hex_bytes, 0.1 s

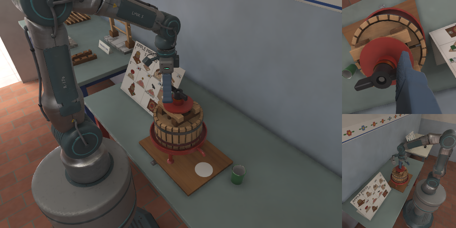R -26 576 800, 0 100 -2, -2 2 100, 90. Base. Camera 904, -1 66 75, 100 2 0

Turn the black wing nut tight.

8287CE7ED800800800009804802802
